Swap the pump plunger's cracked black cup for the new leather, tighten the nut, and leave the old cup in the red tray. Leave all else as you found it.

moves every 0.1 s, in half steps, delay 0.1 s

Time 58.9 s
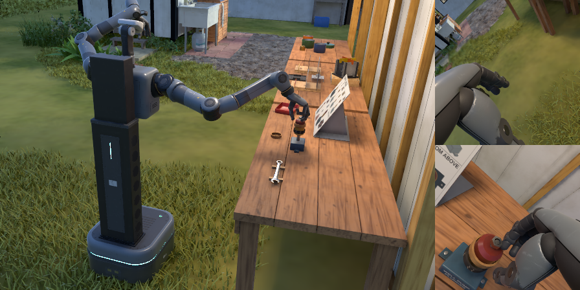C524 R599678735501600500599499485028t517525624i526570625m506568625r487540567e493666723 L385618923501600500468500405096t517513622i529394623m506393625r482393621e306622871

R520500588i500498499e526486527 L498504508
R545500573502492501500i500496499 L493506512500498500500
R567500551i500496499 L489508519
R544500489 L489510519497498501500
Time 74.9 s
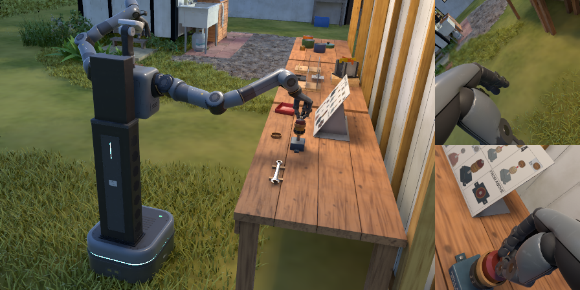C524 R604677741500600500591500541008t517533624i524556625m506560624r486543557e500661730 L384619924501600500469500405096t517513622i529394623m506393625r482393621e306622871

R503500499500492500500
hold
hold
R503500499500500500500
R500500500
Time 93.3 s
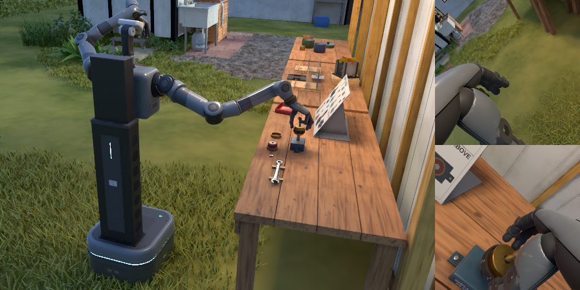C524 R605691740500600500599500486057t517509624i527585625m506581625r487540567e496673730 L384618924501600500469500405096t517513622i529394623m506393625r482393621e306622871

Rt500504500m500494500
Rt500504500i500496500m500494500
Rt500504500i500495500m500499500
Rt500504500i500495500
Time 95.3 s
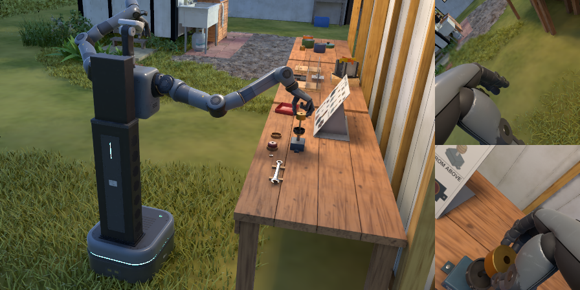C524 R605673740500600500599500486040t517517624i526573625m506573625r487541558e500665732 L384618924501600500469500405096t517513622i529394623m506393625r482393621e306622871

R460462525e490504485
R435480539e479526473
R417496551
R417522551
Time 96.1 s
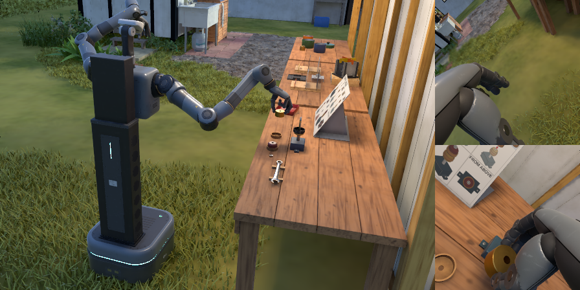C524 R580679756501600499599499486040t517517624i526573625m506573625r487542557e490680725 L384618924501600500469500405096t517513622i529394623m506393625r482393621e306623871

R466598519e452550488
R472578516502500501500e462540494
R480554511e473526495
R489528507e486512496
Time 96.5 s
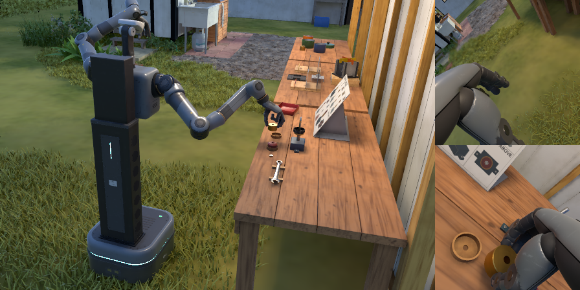C524 R574698760500600500599500485040t517517624i526573625m506573625r487542557e480690722 L384618924501600500469500405096t517513622i529394623m506393625r482393621e306622871

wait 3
R498496499
hold
hold
R498496499
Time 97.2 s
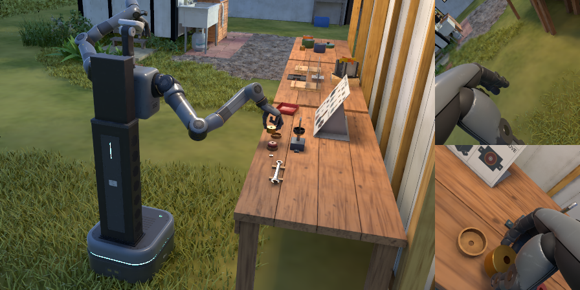C524 R573701761500600500599500486040t517517624i526573625m506573625r487542557e478692721 L384618924501600500469500405096t517513622i529394623m506393625r482393621e306623871

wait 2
R510500515
R523504532
R536510549
R543516558
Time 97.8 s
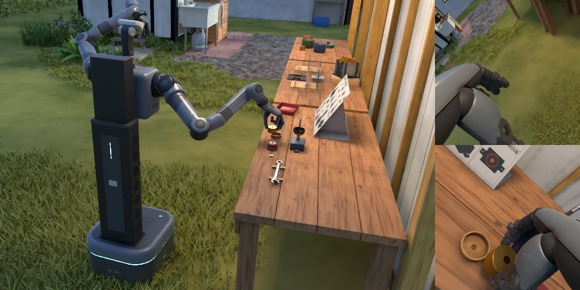C524 R575702764500600500599500485040t517517624i526573625m506573625r487542557e481692723 L384618924501600500469500405096t517513622i529394623m506393625r482393621e306623871

R531524539
R513526517
R501520503
R498512499
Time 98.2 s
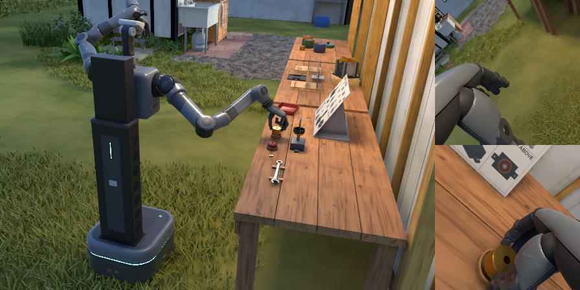C524 R582707773500600499599500486040t517517624i526573625m506573625r487542557e486691728 L384619924501600500469500405096t517513622i529394623m506393625r482393621e306623871

R498512499
R497514501
R499510502
R500504500
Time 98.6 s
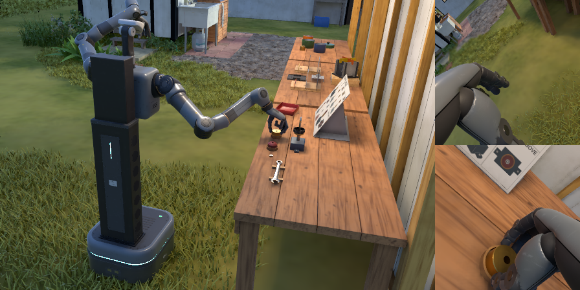C524 R582711772500600500599500485040t517517624i526573625m506573625r487542557e485693728 L384619924501600500469500405096t517513622i529394623m506393625r482393621e306623871

R498500499
hold
hold
hold
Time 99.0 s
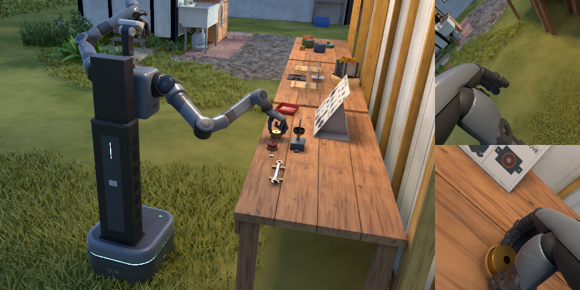C524 R582712772500600500599500486040t517517624i526573625m506573624r487542557e485693728 L384618924501600500469500405096t517513622i529394623m506393625r482393621e306623871

R500502500t501510499i500494499m500496499
Rt500501500i500500501m500499500
R498500499t500499500i500501500m500501500
Rt500499500i500502500m500502500
Rt500498500i500502500m500502500
Rt500498500i500503500m500503500
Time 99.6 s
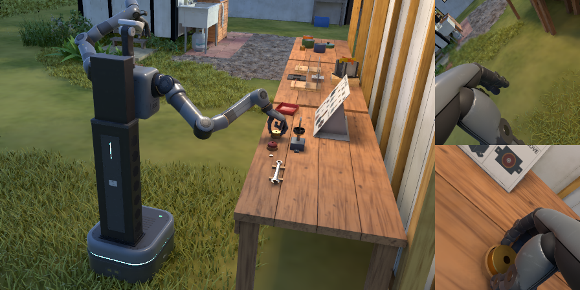C524 R582712772500600500599500486044t516515624i526575625m506575625r487542557e485693728 L384619924501600500469500405096t517513622i529394623m506393625r482393621e306623871

Rt500493500i501509500m500510500r500499504
Rt500489499i501513499m500517499r500499505
Rt500489499i501513499m500519499r500499505
Rt500493500m500509500r500499506
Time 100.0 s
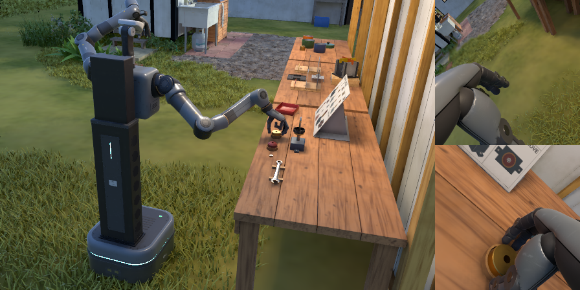C524 R582712772500600500599500486059t516509624i527583625m506584624r487541560e485693728 L384619924501600500469500405096t517513622i529394623m506393625r482393621e306623871

R500500500m500501500
Ri500501500r500500504
R500494500m500498500
R500482500
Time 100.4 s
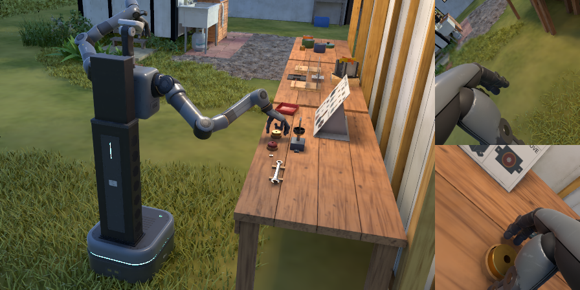C524 R582712772500600500599500485074t516502624i528591624m506592624r487540566e485693728 L384618924501600500469500405096t517513622i529394623m506393625r482393621e306623871

R500472500e508486498
R499466502e511482497
R504456493
R515440479
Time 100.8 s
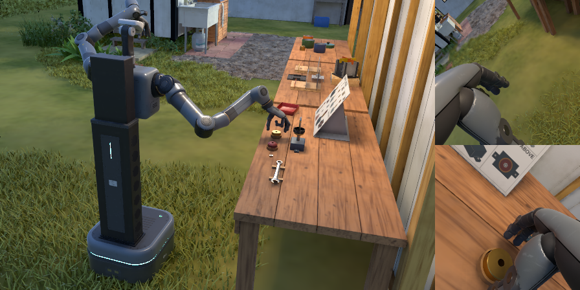C524 R582707772500600500599500486074t516501624i528592625m506592624r487540567e486691728 L384618924501600500469500405096t517513622i529394623m506393625r482393621e306622871

R524426468
R527418462
R529414459
R532410458
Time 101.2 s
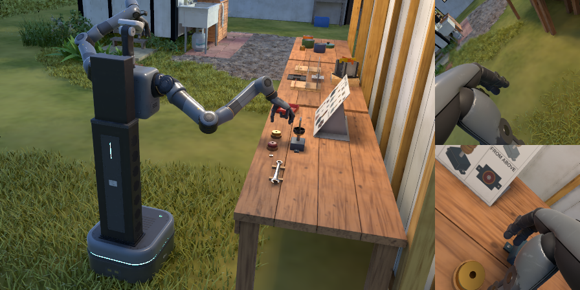C524 R586692766500600500599500486073t516501624i528592625m506592624r487540567e491684729 L384618924501600500469500405096t517513622i529394623m506393625r482393621e306623871

R536420451
R543436439e525446505
R552454428e522446506
R557470420e521446508
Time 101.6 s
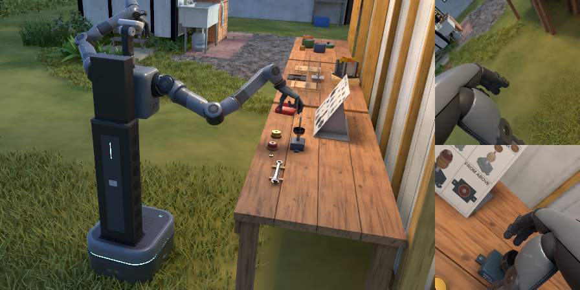C524 R594674755499600500599501486073t516501624i528592625m506592624r487540567e498673731 L384619924501600500469500405096t517513622i529394623m506393625r482393621e306623871

R547504432e513468505
R530542457e502506504
R514562480e494524494
R504562493e487530490
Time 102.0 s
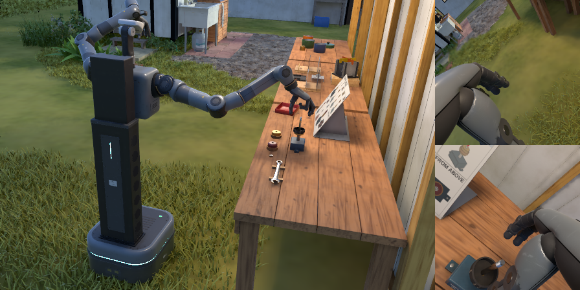C524 R604675741499600501599501486073t516502624i528592625m506592624r487540567e500667733 L384618924501600500469500405096t517513622i529394623m506393625r482393621e306623871

R499558497
R498562499
R500558500
R500544500
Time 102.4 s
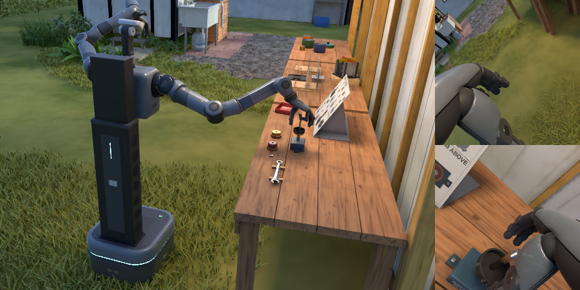C524 R605688740500600500599500486073t516502624i528592625m506592624r487540567e497674731 L384618924501600500469500405096t517513622i529394623m506393625r482393621e306622871

R500524500
R500508500
hold
hold
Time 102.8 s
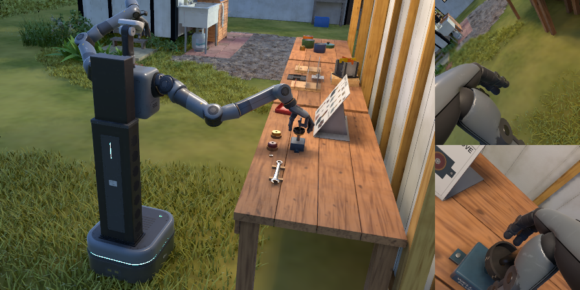C524 R605695740500600500599500486073t516502624i528592625m506592624r487540567e496677731 L384618924501600500469500405096t517513622i529394623m506393625r482393621e306622871

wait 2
Rt501502500i500497500m500497500
Rt501504500i499494500m500495500
Rm500495500
Rt500504500i499494500m500495500
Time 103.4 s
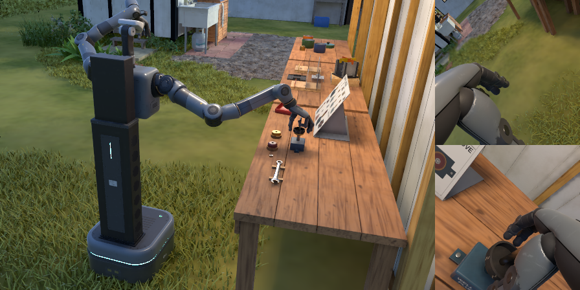C524 R605695740500600500599500486069t517503624i527589625m506589624r487540567e496677731 L384618924501600500469500405096t517513622i529394623m506393625r482393621e306622871

Rt500504500i499495500m500495500
Rt500504500i499495500m500495500
Rt500504500i500495500m500495500
Rt500504500i500495500m500495500
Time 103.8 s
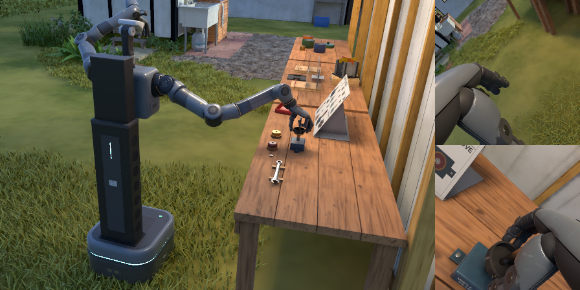C524 R605695740500600500599500486058t517508624i527582625m506583624r487540567e496677731 L384618924501600500469500405096t517513622i529394623m506393625r482393621e306622871

Rt500504500i500495500m500495500
Rt500499500i500501500m500495500
Rt500504500i500498500m500499500
Rt500511499i500495499m500497499r500500498
Rt501519498i499491499m500494498r500500497
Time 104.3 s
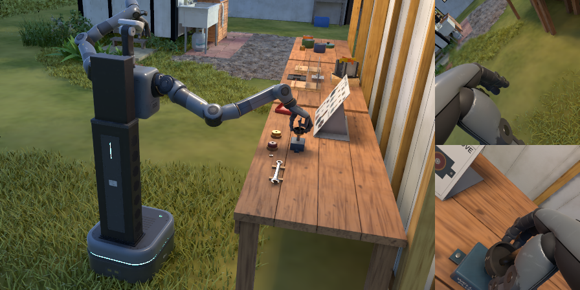C524 R605695740500600500599500486053t517510624i527580625m506579624r487540567e496677731 L384618924501600500469500405096t517513622i529394623m506393625r482393621e306622871

Rt501519498i499491499m500492498
Rt501519498i499489499m500490498r500500497
R500492500r500500497
R500480500m500490498
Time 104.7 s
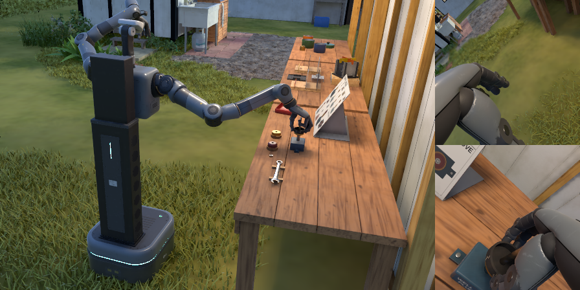C524 R605695740500600500599500486048t517513624i526578625m506577624r487541563e496677731 L384618924501600500469500405096t517513622i529394623m506393625r482393621e306622871

R499460502t502518497r500500497
R499442502
R498434499
R498434499r500501497
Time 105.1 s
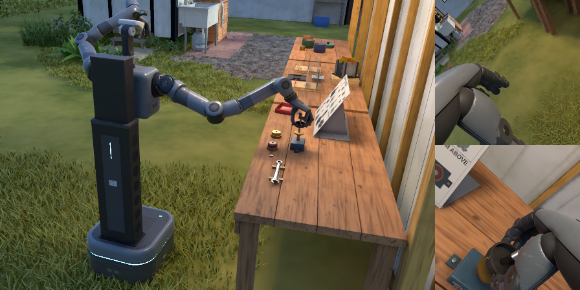C524 R605685740500600500599500486047t517513623i526577625m506577624r487541560e498673732 L384618924501600500469500405096t517513622i529394623m506393625r482393621e306622871

R499440502499500502500
R497446505
R484458519e504482498
R469470537r500501499
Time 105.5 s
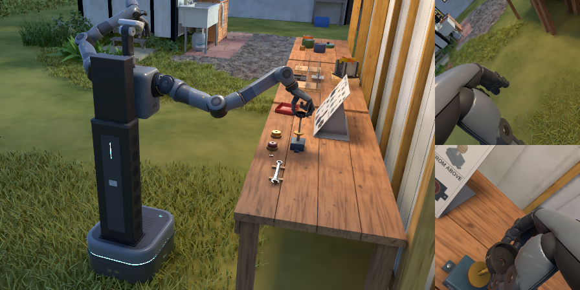C524 R604673741499600500599501486047t517514623i526577625m506577624r487542557e501666734 L384618924501600500469500405096t517513622i529394623m506393625r482393621e306622871

R452486558
R442502570
R440520574500496500500
R443536569502492501500e476544486
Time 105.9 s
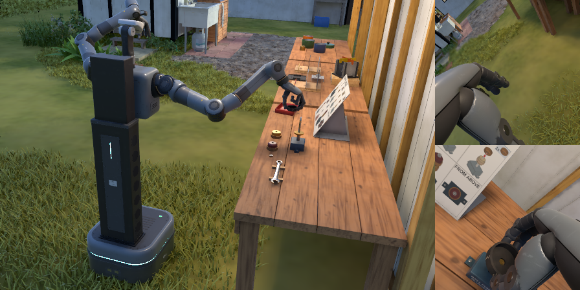C524 R592671756500600499599500487047t517514623i526577625m506577624r486542556e497673731 L384618924501600500469500405096t517513622i529394623m506393625r482393621e306623871

R450558557502484501500
R459572546501478503500
R471564534501480503500
R481546524502486501500
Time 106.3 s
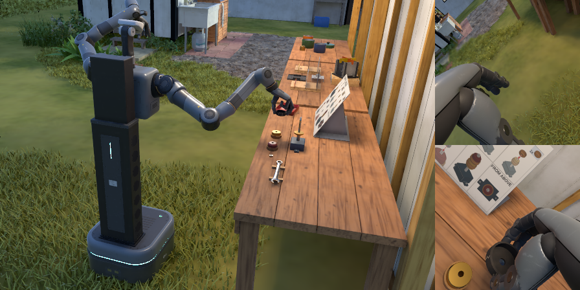C524 R583684767500600500600500500047t517514623i526577625m506577624r486542556e491683728 L384618924501600500469500405096t517513622i529394623m506393625r482393621e306623871

R490524513
hold
hold
hold
hold
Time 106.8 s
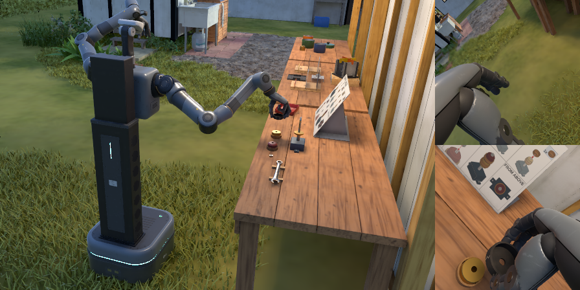C524 R582687768500600500600500503047t517514623i526577625m506577624r486542556e490685728 L384618924501600500469500405096t517513622i529394623m506393625r482393621e306623871

hold
R500500500
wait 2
B504500504
B516500515
B531501532
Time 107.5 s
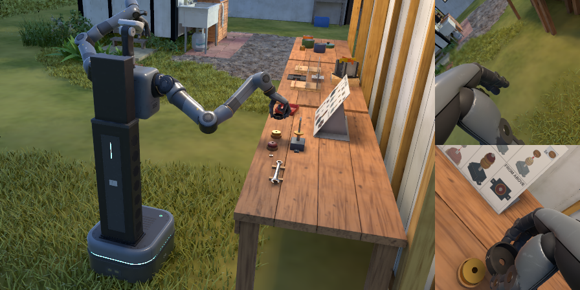C524 R582687772500600501600500504047t517514623i526577625m506577624r486542556e491685732 L383618925501600500470501405096t517513622i529394623m506393625r482393621e306623873

R504502514 L499506513 B544502547
R502500517 B550503554
B551503551
R497496498 B545502543
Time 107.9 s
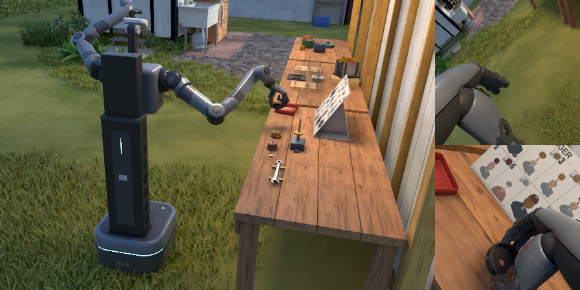C524 R586688819500600500598500517047t517514623i526577625m506577624r486542556e499685759 L367619944501600500483500401096t517513622i529394623m506393625r482393621e299623878

B533501531
R501500491 B517501516
R501500487 L504494489
hold
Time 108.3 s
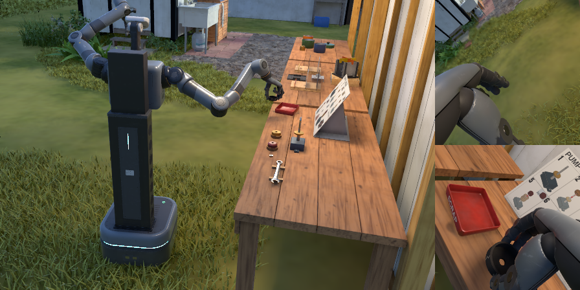C524 R584688848500600499597500525047t517514623i526577625m506577624r486542556e504685786 L356619954501600499491500400096t517513622i529394623m506393625r482393621e292623883

hold
hold
hold
hold
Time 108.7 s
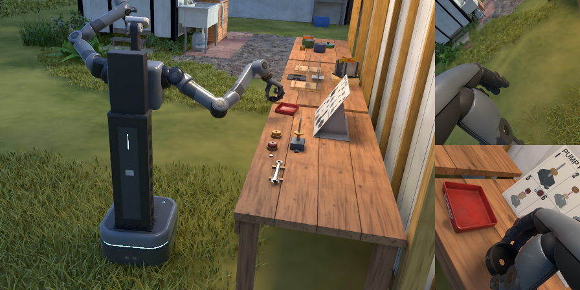C524 R585688845500600500597500525047t517514623i526577625m506577624r486542556e504685785 L357618953501600500491500400096t517513622i529394623m506393625r482393621e293623884

hold
hold
L500500500
B500500500
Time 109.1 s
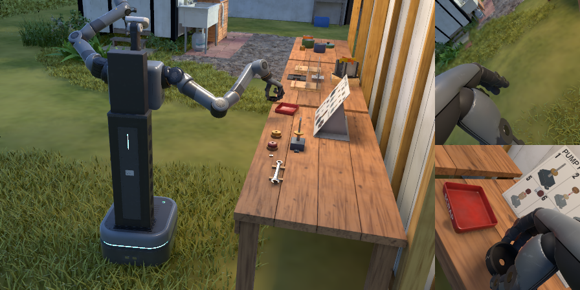C524 R585687845500600500597500525047t517514623i526577625m506577624r486542556e504685785 L357618952501600500491500400096t517513622i529394623m506393625r482393621e293623884

R510504511500498500500
R528510523500492500500
R547516542500488500500
R563524558500484500500
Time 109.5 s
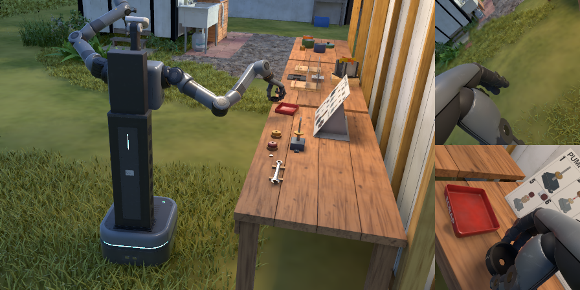C524 R589689848500600500596500529047t517514623i526577625m506577624r486542556e505684787 L357618953501600500491500400096t517513622i529394623m506393625r482393621e293623884

R571528565500482500500
R573528566501480498500 L500500500
R563522555501482498500
R546514541501488498500
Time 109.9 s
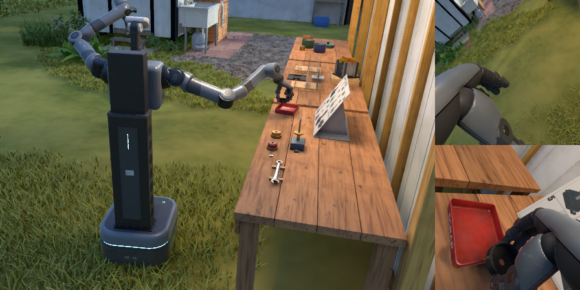C524 R605695863499600499590501543047t517514623i526577625m506577624r486542556e514675803 L357618953501600500491500400096t517513622i529394623m506393625r482393621e293623884

R526506522502494497500
R511502509
hold
hold
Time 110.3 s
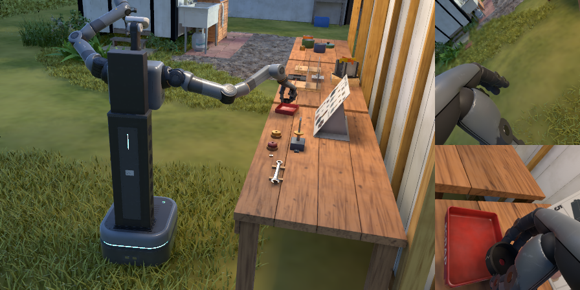C524 R609696866500600500589500545047t517514623i526577625m506577624r486542556e515673807 L357618953501600500491500400096t517513622i529394623m506393625r482393621e293623884

R499502502
R504510516
R509520533
R512534547
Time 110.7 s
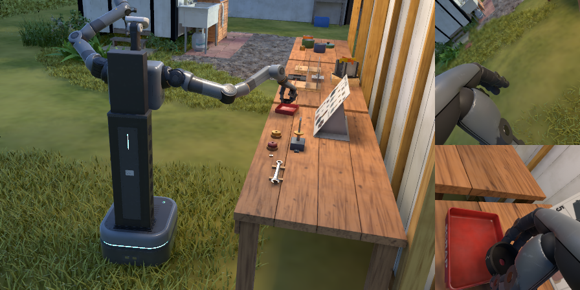C524 R610698869500600500589500545047t517514623i526577625m506577624r486542556e515673808 L357618953501600500491500400096t517513622i529394623m506393625r482393621e293623884

R512546551
R507550535
R503550515
R501540503
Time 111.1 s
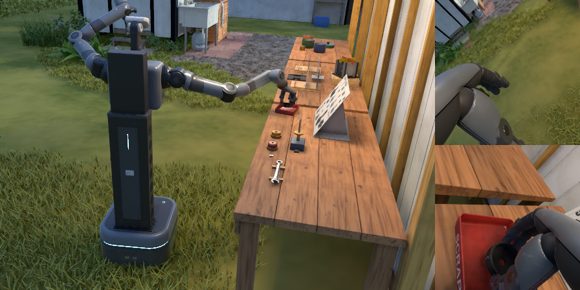C524 R612709878500600500589500545047t517514623i526577625m506577624r486542556e516674817 L357619953501600500491500400096t517513622i529394623m506393625r482393621e293623884

R500526500
R501512498
hold
R498500499
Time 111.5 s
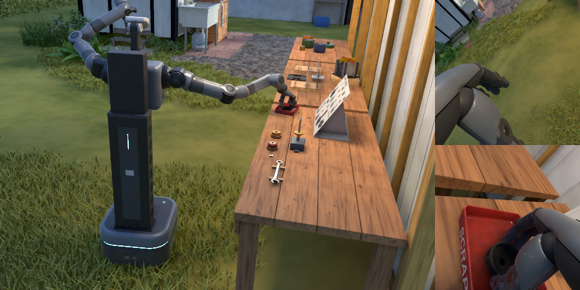C524 R612713878500600500589500545047t517514623i526577625m506577624r486542556e515676817 L357618953501600500491500400096t517513622i529394623m506393625r482393621e293623884

hold
R500500500
R500502500
R500504500
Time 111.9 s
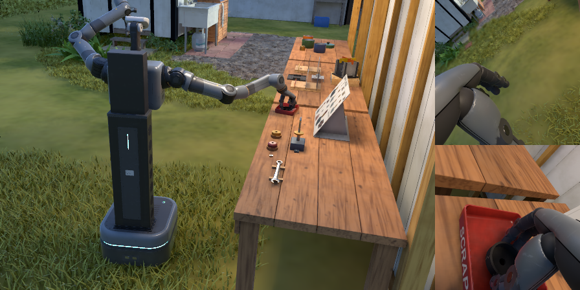C524 R612713878500600500589500545047t517514623i526577625m506577624r486542556e515676817 L357618953501600500491500400096t517513622i529394623m506393625r482393621e293623884

R500506500
R500506500
R500506500
R500506500
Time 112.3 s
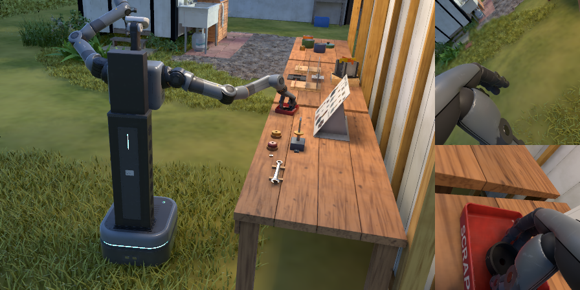C524 R612714878500600500589500545047t517514623i526577625m506577624r486542556e515677817 L357618953501600500491500400096t517513622i529394623m506393625r482393621e293623884

R500508500
R500500500
hold
hold
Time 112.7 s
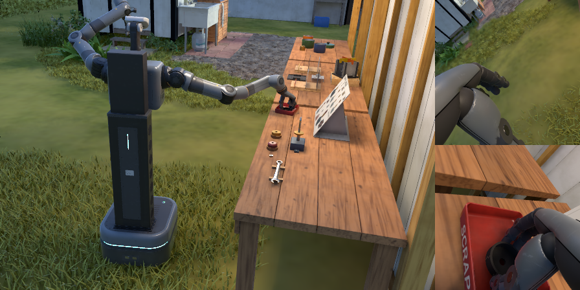C524 R612714878500600500589499545047t517513623i526577625m506577624r486542556e515677817 L357618953501600500491500400096t517513622i529394623m506393625r482393621e293623884

hold
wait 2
Rt502514499i500492499m500493499
Rt501506500i500497500m500497500
Rt500499500i500501500m500501500
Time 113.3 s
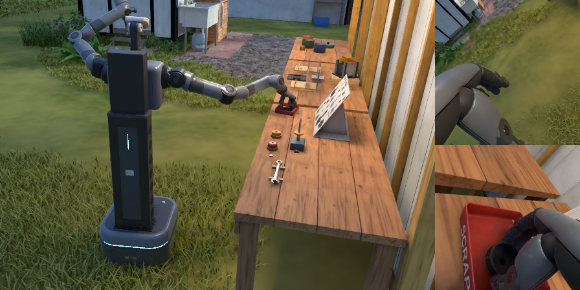C524 R612714878500600500589500545047t517513623i526577625m506577624r486542556e515677817 L357618953501600500491500400096t517513622i529394623m506393625r482393621e293623884

hold
Rt500499500i500502500m500502500
Rt500499500i500502500m500502500
Rt500496500i501506500m500506500r500500501
Rt500495500i501507500m500508500r500499505
Rt500497500i500505500m500505500r500497506
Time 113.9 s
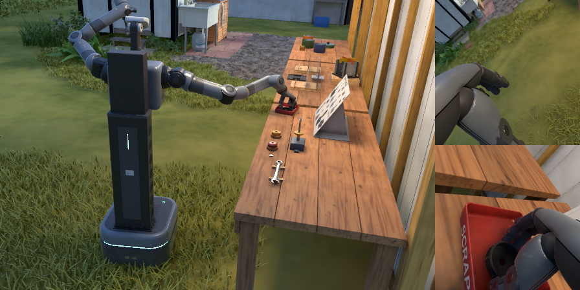C524 R612715878500600500589500545055t517509624i527581625m506581624r486542556e515677817 L357618953501600500491500400096t517513622i529394623m506393625r482393621e293623884

Rt499500500r500498507
R498498499t500501500r500499505
R498490499r500500504
R500478500t500501500
